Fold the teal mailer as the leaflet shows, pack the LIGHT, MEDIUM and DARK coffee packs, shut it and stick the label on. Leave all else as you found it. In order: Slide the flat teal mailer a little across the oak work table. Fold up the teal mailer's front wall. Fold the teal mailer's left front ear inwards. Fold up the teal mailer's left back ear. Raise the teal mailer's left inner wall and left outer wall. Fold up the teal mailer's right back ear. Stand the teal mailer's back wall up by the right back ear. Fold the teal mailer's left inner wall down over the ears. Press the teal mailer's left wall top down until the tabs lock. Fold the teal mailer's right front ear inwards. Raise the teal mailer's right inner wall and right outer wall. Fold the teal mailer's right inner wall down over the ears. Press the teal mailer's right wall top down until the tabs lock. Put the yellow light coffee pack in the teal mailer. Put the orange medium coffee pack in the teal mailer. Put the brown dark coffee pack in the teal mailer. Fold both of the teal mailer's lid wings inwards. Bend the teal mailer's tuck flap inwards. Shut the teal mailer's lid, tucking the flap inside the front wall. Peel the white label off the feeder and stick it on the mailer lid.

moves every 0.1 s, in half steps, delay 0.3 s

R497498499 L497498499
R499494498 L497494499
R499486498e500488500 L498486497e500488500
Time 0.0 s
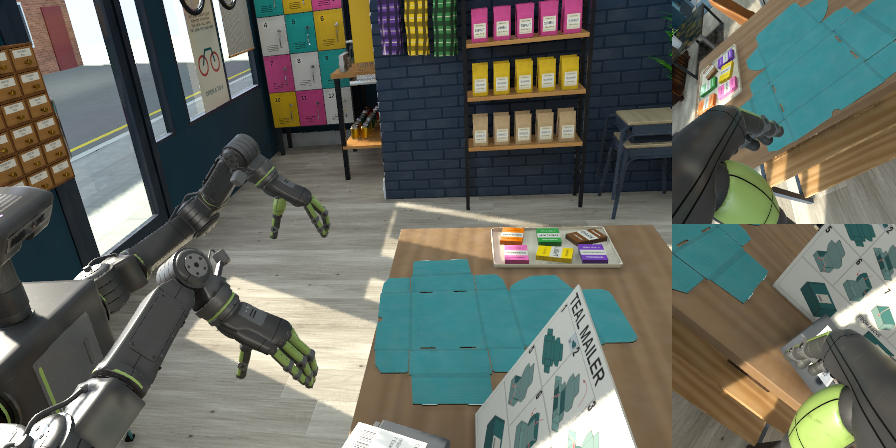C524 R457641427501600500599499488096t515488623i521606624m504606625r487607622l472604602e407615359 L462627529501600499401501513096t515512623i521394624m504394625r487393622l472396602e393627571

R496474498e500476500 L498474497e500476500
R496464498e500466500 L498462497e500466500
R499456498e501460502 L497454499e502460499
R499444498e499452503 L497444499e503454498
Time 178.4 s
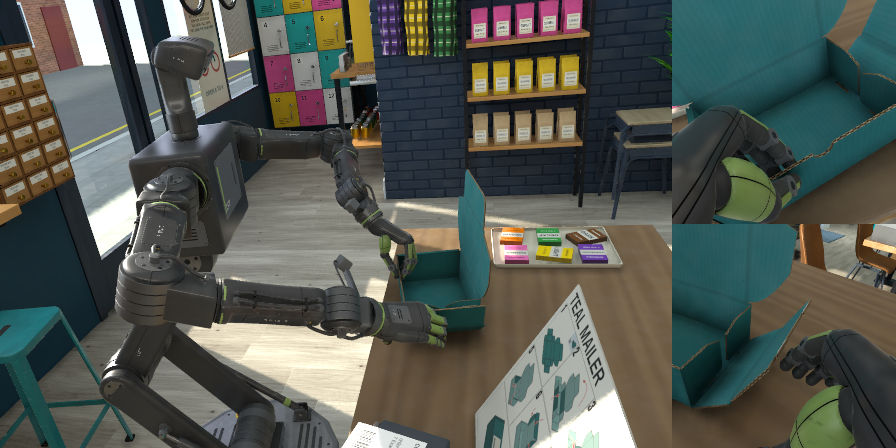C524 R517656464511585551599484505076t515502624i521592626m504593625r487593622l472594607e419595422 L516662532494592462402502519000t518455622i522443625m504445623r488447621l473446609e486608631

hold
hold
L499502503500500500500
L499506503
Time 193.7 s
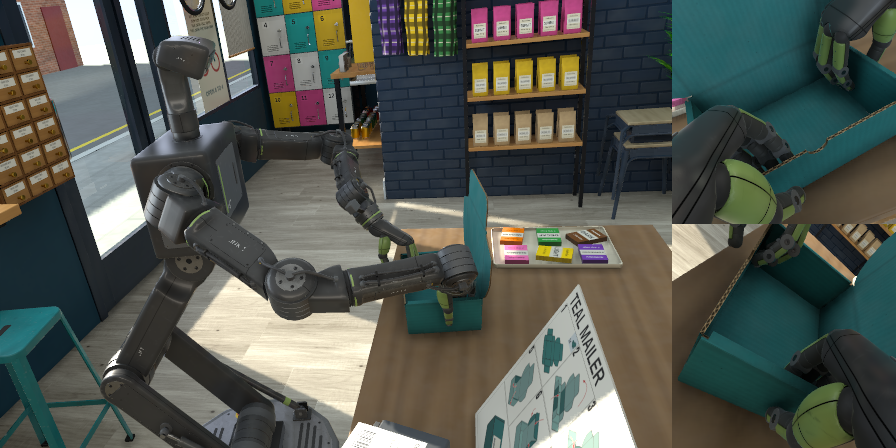C524 R540669493501600506518494598008t516537623i522559625m504561625r487563621l472565609e465622457 L517663532494592462402502519018t516468624i522434625m504435624r488436621l472434609e485609631

L499446479501500497500t500506500i500496500m500495500r500495500l500495500e512468481
L496444467504504491500t500508500i500492500m500492500r500491500l500492500e514466465
L494454457509510480500e514472454
L492468446512514474500t500505500e512478440
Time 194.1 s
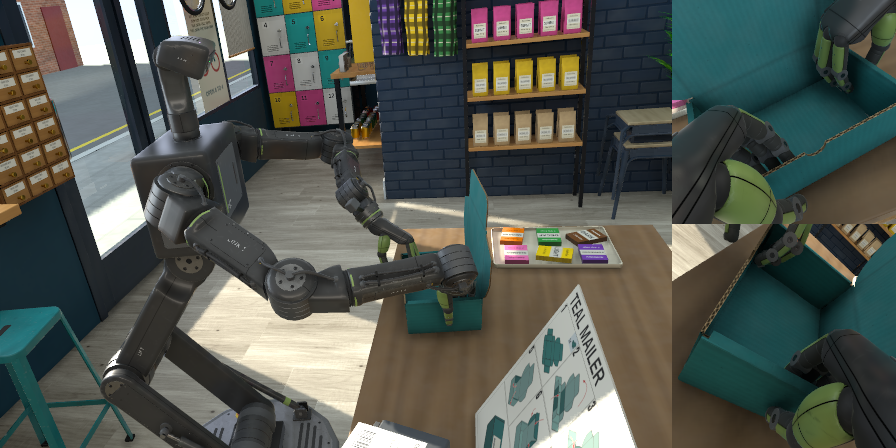C524 R540669493501600506518494598008t516538623i522559625m504561625r487563621l472565609e465622457 L517660531494592462402502519029t515475625i521431626m504431626r488431621l472429609e486608630

L491480437512514471500e510486433
Ri499488495 L491486430511514469500e506488423
Rt504529485i499485495m501493498r501497499l500499500 L493490429511514469500
Rt503527486i498483494m501492497r501496499 L491494430511514469500
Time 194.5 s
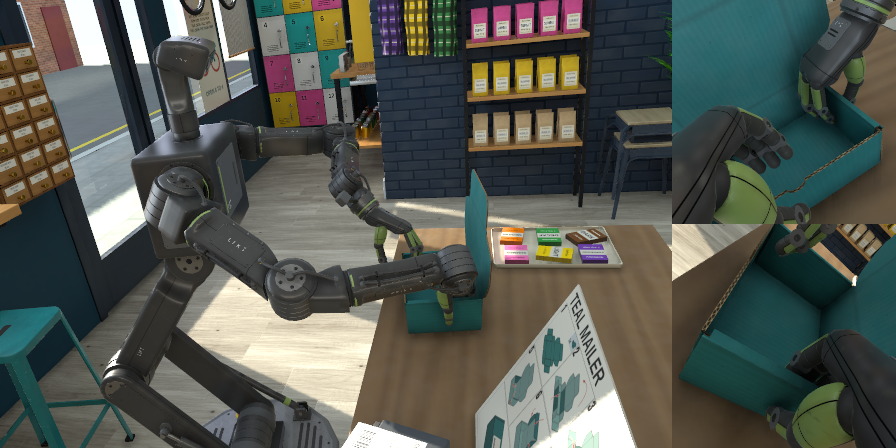C524 R540669493501600506518494598007t516538623i522559625m504561625r487563621l473565609e465622457 L516651522504595468404512526044t515482625i521423626m504424626r488423621l473421609e489601621

L490500435510514470500e492512432
L491506444509514473500e488530444
L495510454508512476500e486542455
L498518466505506485500e484548467
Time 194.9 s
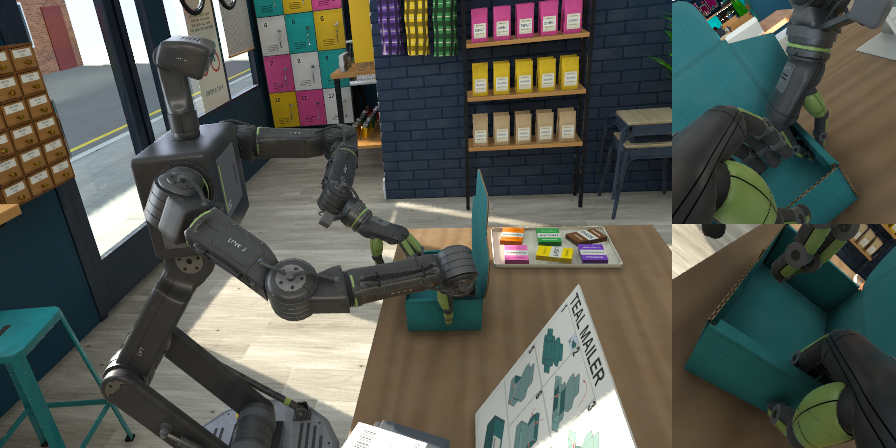C524 R540669492501600506519494598004t517542622i522560626m504561625r488563621l473564609e465622457 L516649507522594475412530537045t515483625i521423626m504423626r488422621l473421609e490599604

L498524478e485548476
Rl500498500 L498516489e490532488
L499506498
hold
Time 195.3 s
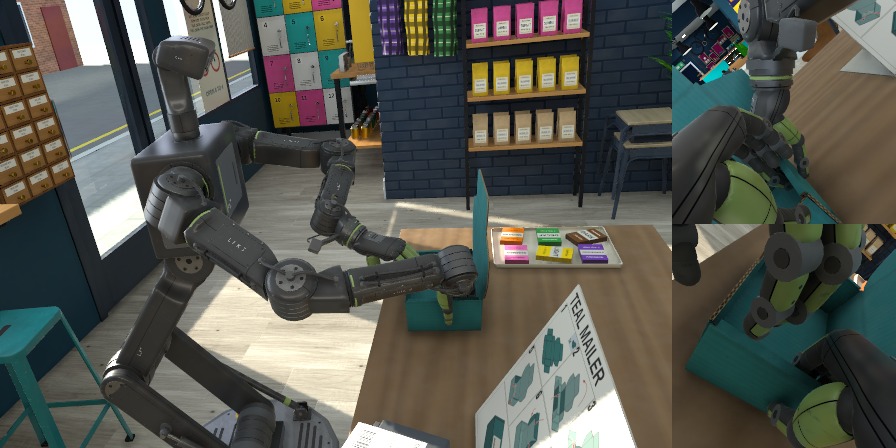C524 R540669492500600506519494598004t516542622i520560626m504561625r488562621l473564609e465622457 L516652495535591479422541546045t515483625i521423626m504423626r488422621l473421609e486609593

hold
hold
hold
hold
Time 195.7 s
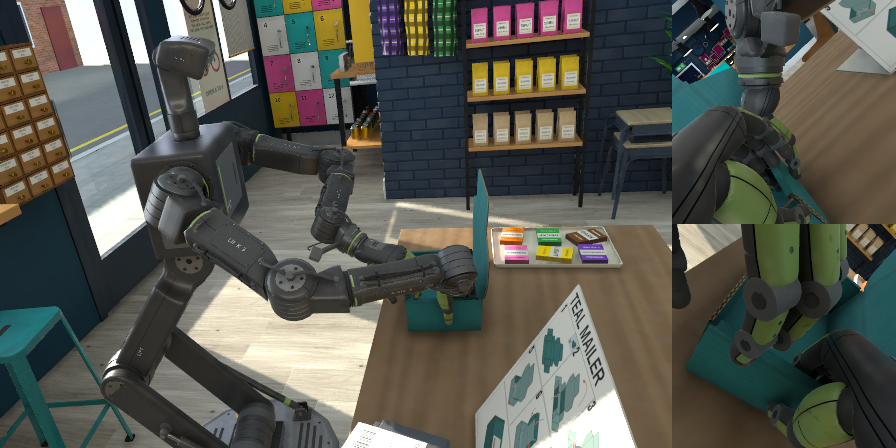C524 R540669492500600506518494598004t516542622i520560626m504561625r488562621l472563609e465622457 L516654494535591479422541546045t515483625i521423626m504423626r488422621l473421609e486611593

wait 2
Rt502523489i500485495m500493498r500497499l501498500
Rt501521490i501487495m500494498
Rt501519492i501488496m500495499r500498500
Rt501518492i500489496
Rt501517493i499490497m500496499
Rt500517493
Rt500516493i499491497 L498498504500502500500t500498500i500502500m500502500r500502500l500502500
L496500509498510497500e500516519
L497502514496518493500i500501500m500501500r500504500l500503500e499530540
L496502517493522493500t500494499i500503499m500501499
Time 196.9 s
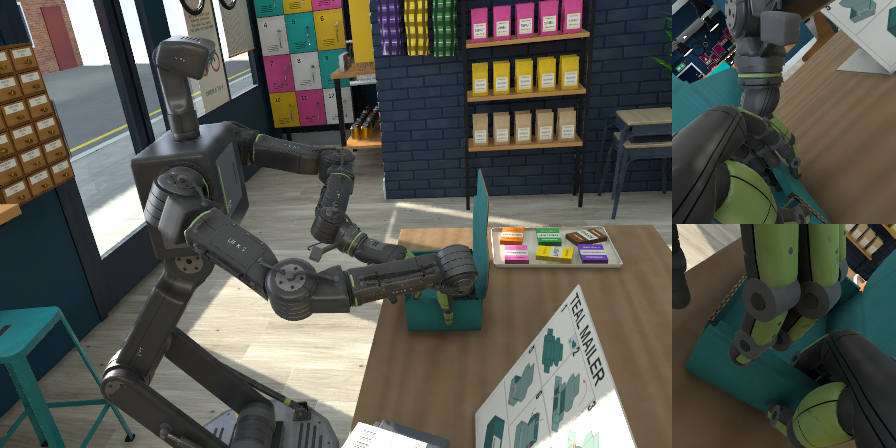C524 R540669493501600506519494598005t516541623i521559626m504561626r488562621l473563610e465622457 L516654494535591479422541546045t515483625i521423626m504423626r488422621l473421609e486611593

L496502517493522493500t500496500i500504500m500504500r500504500l500504500
L496502517493522493500t501492498i500505499m500503499
L495504515493522493500t501485497i499509499m500505499
L497510511497514495500t500497500i500502500m500501500
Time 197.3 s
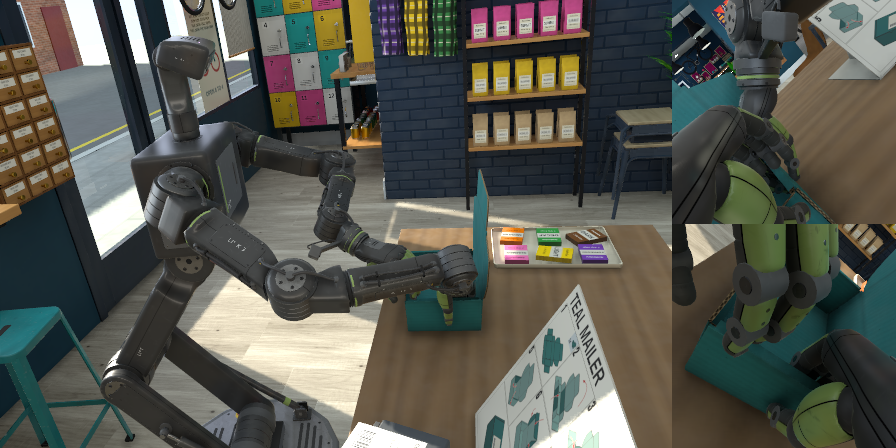C524 R540669492501600506519494598005t516541623i521559626m504561626r488562621l473563610e465622457 L516654497536588471430547554039t515479624i521426625m504425625r488426621l473424609e486615602

L500514504t500494499i500503500m500502500
L509508499t499509502i500496501m500499501
Rt500515494l500499499 L515502498
L518498498
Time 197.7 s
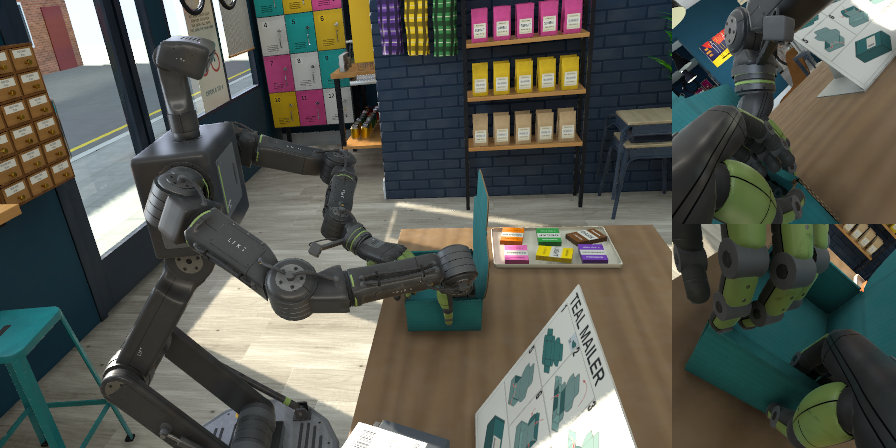C524 R540669492501600506519494598005t516541623i521559626m504561626r488562621l473563610e465622457 L515656499536586464440551561024t516469623i521432625m504430625r488428621l473427609e486617608

L514498500
L507504500
L501512502
Rl500500501 L499514503
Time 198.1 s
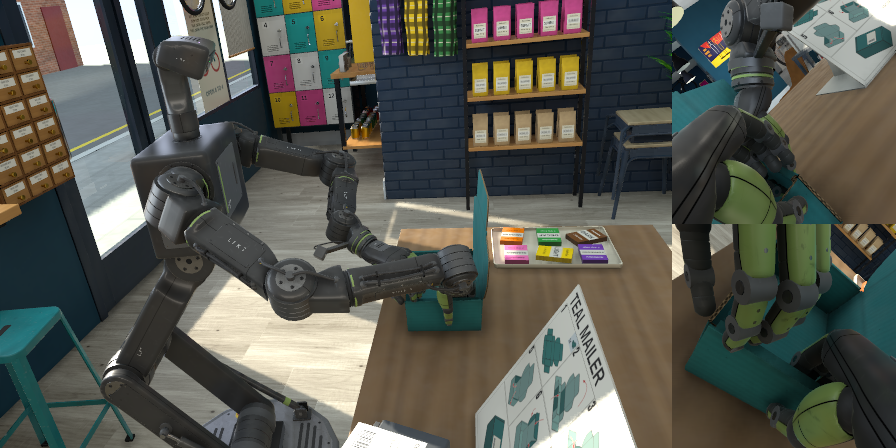C524 R540669492500600506519494598005t516541623i521559626m504561626r488562621l473563609e465622457 L518657498536586464439551561032t515476624i521429626m504429625r488428621l473427609e486617607

L499518503
L499522503e496510498
Rt500515494l500498499 L499526503m500502501e497508495
L501530502t499499500e495512496
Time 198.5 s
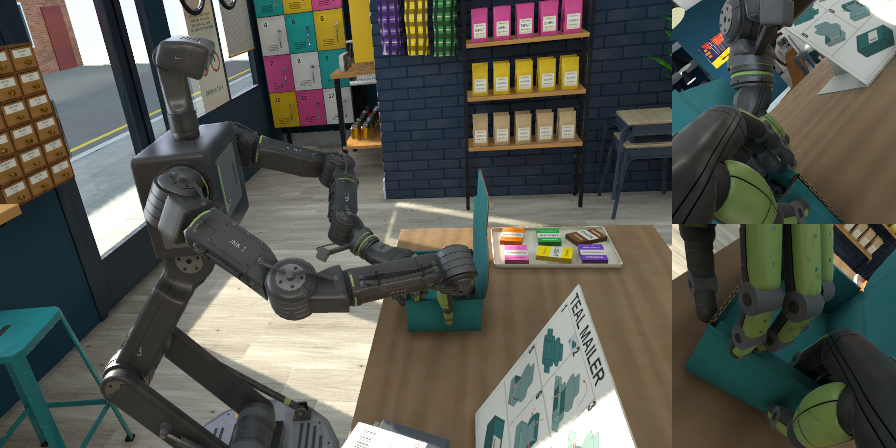C524 R540669493501600506519494598005t516541623i521559626m504561626r488562621l473563609e465622457 L519658498537585463440552561035t516478625i521429626m504428625r488428621l473427609e485618607

L501532502e495512496
L502532503t499499500m501504502e496510498
Lm501505502e498506497
Lm501506503
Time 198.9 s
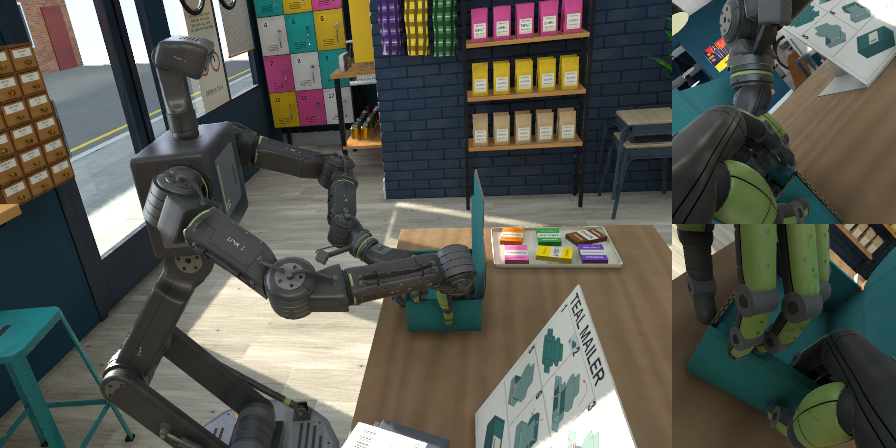C524 R540669492501600505519495598005t516541623i521559626m504561626r488562621l472562609e465622458 L519659498538584462441554560035t515478624i521429626m504426624r488428621l473427609e485619607

Lm500507503
hold
Lm500508502
L504530502
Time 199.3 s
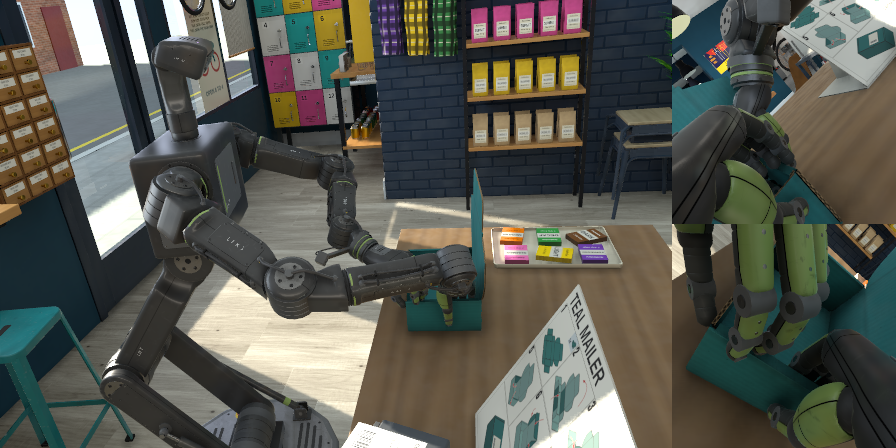C524 R540669492501600505519495598005t515540623i521559626m504561626r488562621l472562609e465622458 L519659498539584462441554560035t515477625i521429626m504425624r488428621l473427609e485620607

L505522504t498500499m500509501
L505512504m500509501
L505502504
L502496503t499499500m500507500
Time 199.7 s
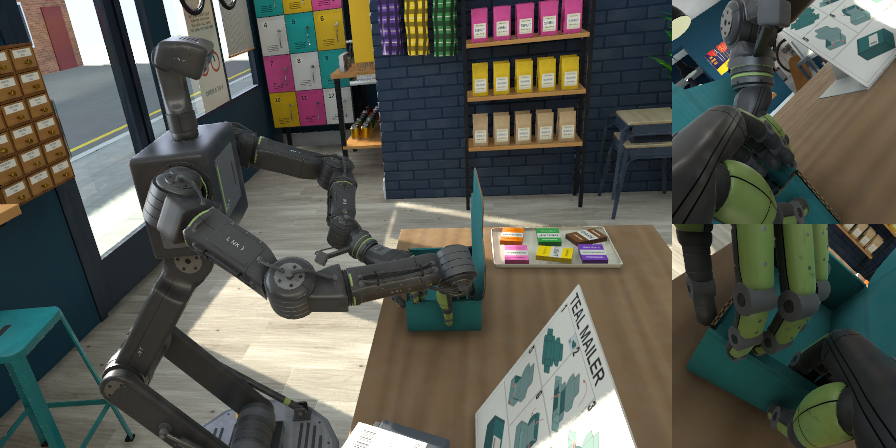C524 R540669492501600505519495598005t515541623i521560626m504561626r488562621l472562609e465622458 L519659498539584462441554560035t515477625i521429626m504427626r488428621l473427609e485620607

L501496506
L501500509m500504499
L500510507t500497500
L499522506m500502498
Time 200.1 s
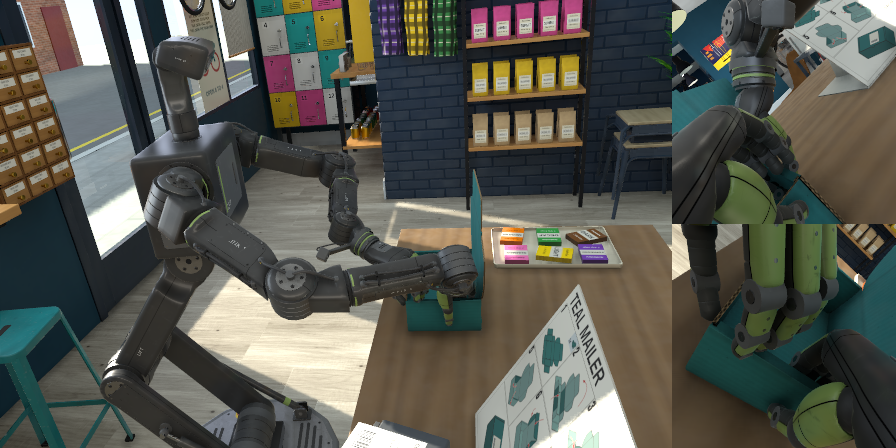C524 R540669492500600506519494598005t516541623i521560626m504561626r488562621l472562609e465622457 L519658498537585463440552561034t514479624i521429626m504432627r488428621l473427609e486618607

L498534504e493516497
L499542506t500498500e492518495
L500540504m500504500e495514496
Rt501513495m500495498l501500500 Lm500506500
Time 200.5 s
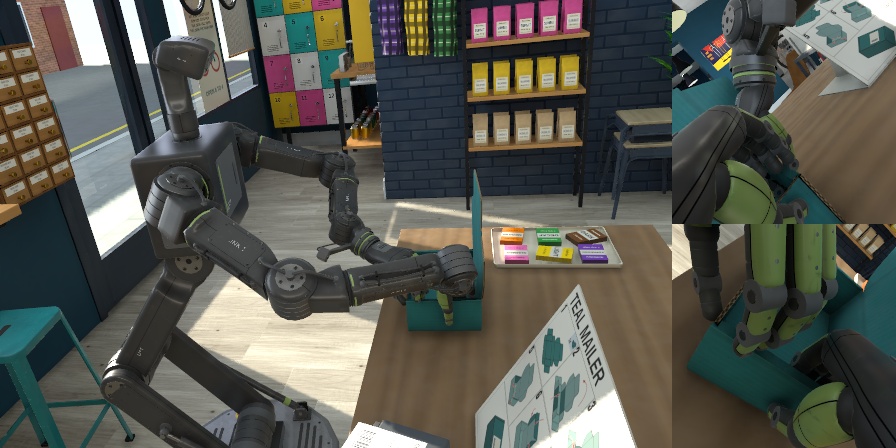C524 R540669492501600505519495598005t515541623i521560626m504561626r488562621l472562609e465622457 L519658498537585463440553560033t515477624i521429626m504429626r488428621l473427609e485619607

Rt501511496i500491497m500496498 Lm500507501
Rt500508497i500493498m500497498 Lm500508501
Rt500503499i500498499m500499499r500499500l500499500 Lt500501500m500509502
Rt500499500i500501500m500501500r500501500l499501500
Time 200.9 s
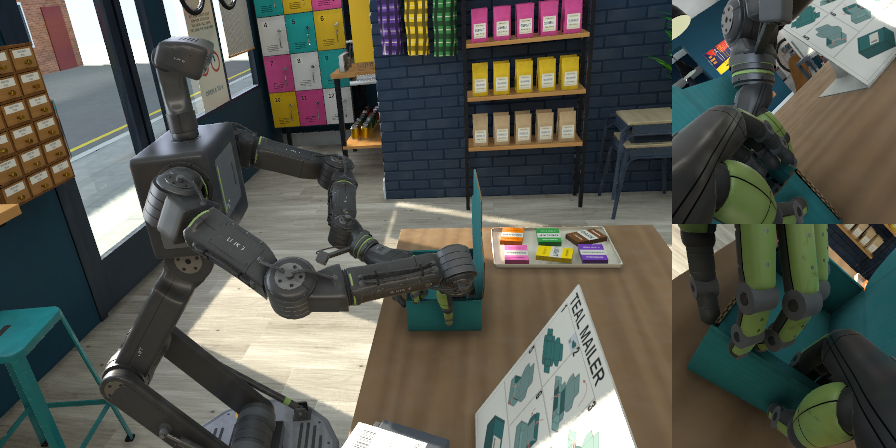C524 R540669492501600505519495598005t515541623i521560626m504561626r488562621l472563609e465622458 L519659499539584462441555560034t515476624i521429626m504426624r488428621l473427609e485620607

Rt500497500i500503500m500503500r500503500l499503500 Lm501510502
Rt500498500r500503500 Lm501510502
Rr500502500l500501500 Lm501511502
Rt500497500i500503500m500503500l500502500
Lm500513501
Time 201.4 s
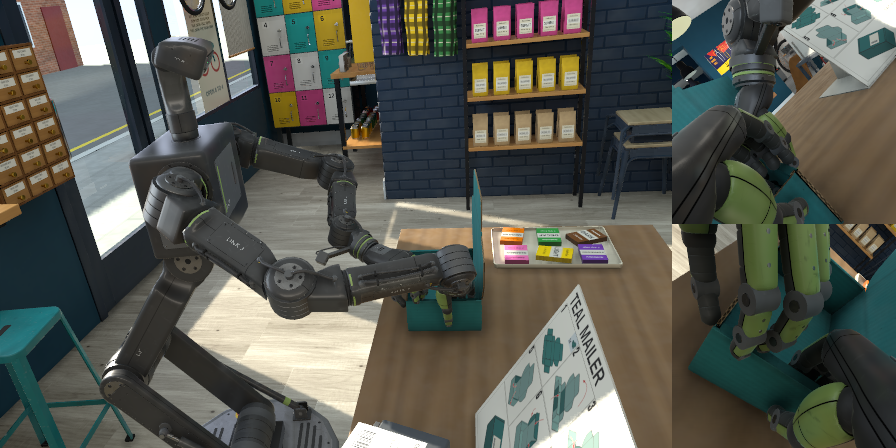C524 R539669493500600505519495598010t515538623i521562626m504563626r488564621l472564609e465622458 L519659499539584461442555560035t515477624i521429626m504426624r488428621l473427609e485620607

Rt500497500
Rt500496501m501500500 L503536505505498508500m499514500
Rt500495501m500499500 Lm499514499
Lm500514498
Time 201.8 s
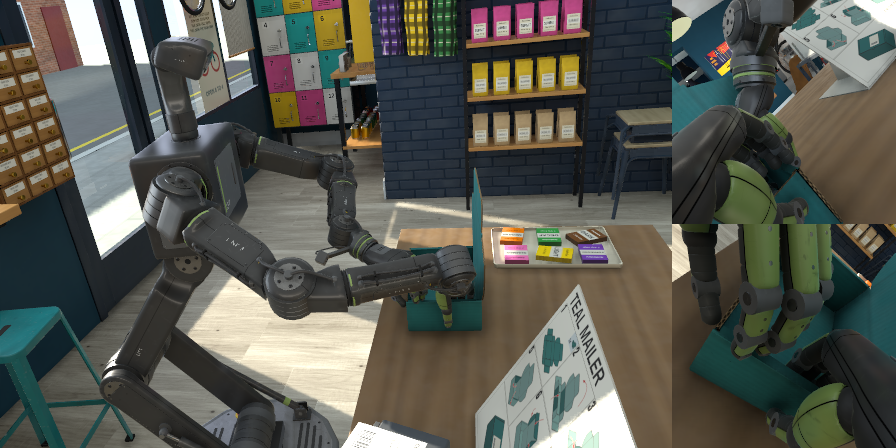C524 R539669492500600505519495598015t515535623i521565626m504566626r488565621l472567609e465622458 L519659498539583461442555560035t515477624i521429626m505426626r488428621l473427609e485620607

Rt500497501i500499500 Lm500514498
Rt500498501 L505538504m500514498
Rl501500500 Lm500514498
Lm501514498
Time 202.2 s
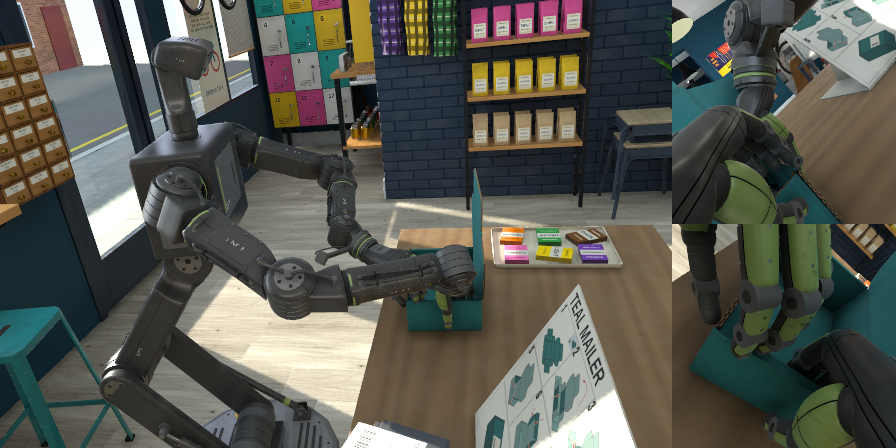C524 R539669492500600505519495598020t515531624i521565626m504565626r488565621l472567609e465622458 L519659498540583461442556559034t515477624i521429626m504427626r488428621l473427609e485620608

Lm501514498
R503502501
Lm500514498
hold
Lm501514498
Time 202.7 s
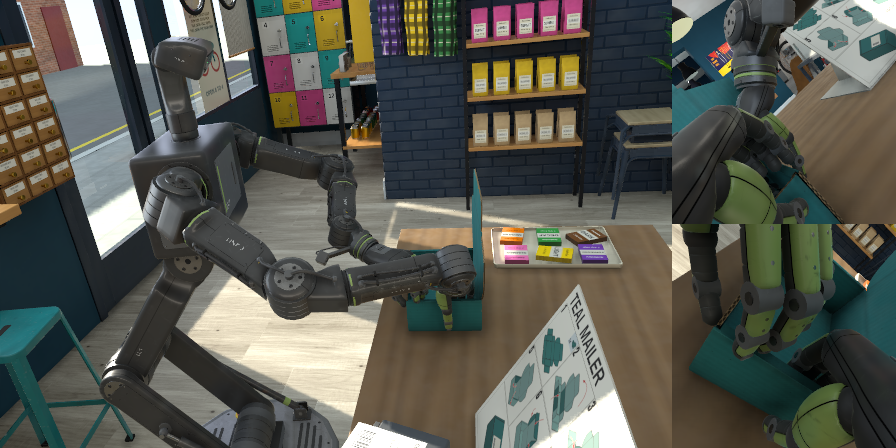C524 R539669492500600505519495598021t514529625i521565626m504565626r488565621l473567609e465622458 L519659498540583461442556559034t515477624i521429626m504428626r488428621l473427609e485620607

hold
hold
L500536504m500514497
L499522506
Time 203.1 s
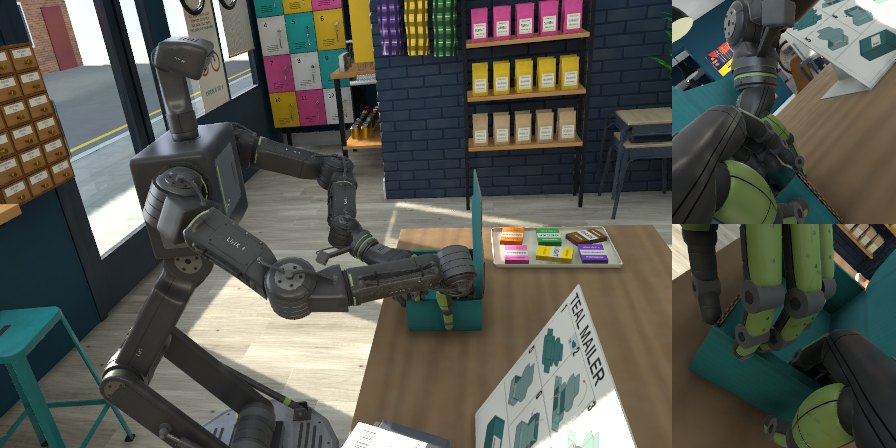C524 R540670493500600505519495598021t514529625i521565626m504565626r488565621l473567609e465622458 L519659498540583461442556559034t515478624i521429626m504428625r488428621l473427609e485620607

L498506504m500515497
L493492504
L485478507
L476468510m501509498e509474506
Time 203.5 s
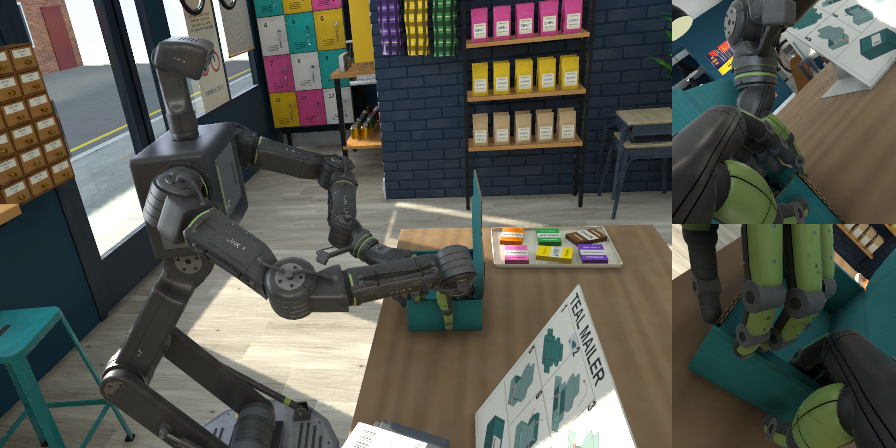C524 R540670493500600505519495598021t514529625i521565626m504565626r488565621l473567609e465622458 L519659499539584462441555560034t515478624i521429626m504428625r488428621l473427609e485620608

L471462511m500494501e509472506
L479476508m500488502
Lm499488502
L498498501
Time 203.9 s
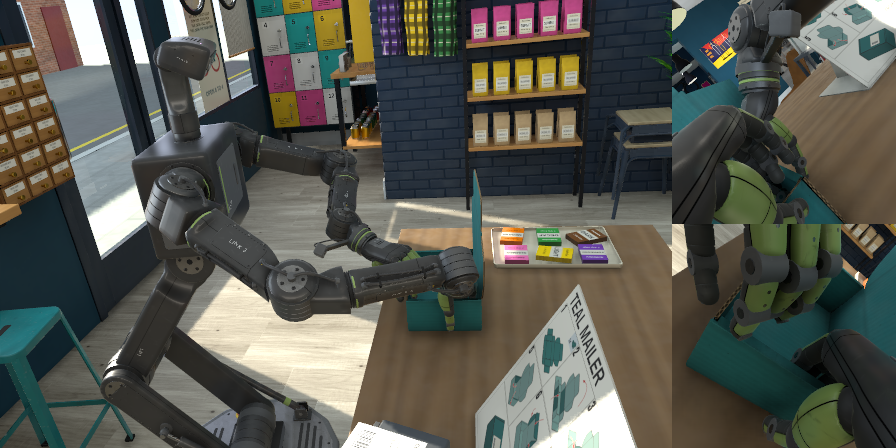C524 R540670492500600505519495598021t514529625i521565626m504565626r488565621l473567609e465622457 L517655499537585463440552560027t515477624i521429626m504442623r488428621l473427609e486616608

hold
hold
hold
L497496502
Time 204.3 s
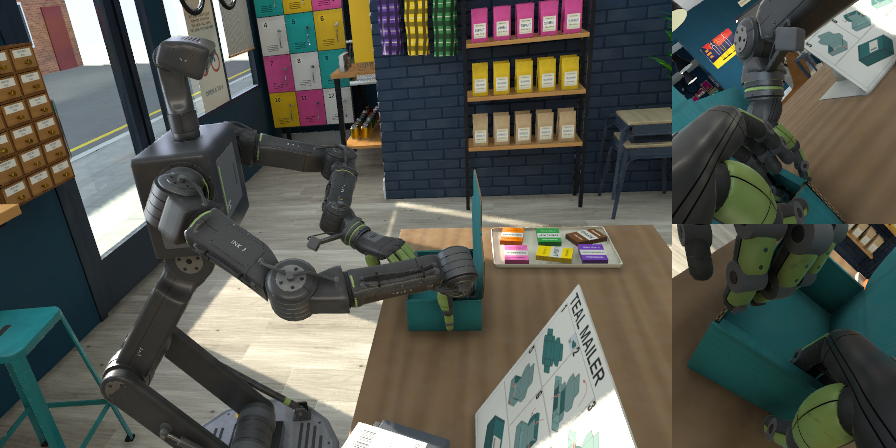C524 R540670492500600505519495598021t514529625i521565626m504565626r488565621l473567609e465622457 L515652500536586464439551561033t515477624i521429626m504430625r488428621l473427609e487614609

R498498501
hold
L498498501
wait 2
Lt500501500i500498500m500499500
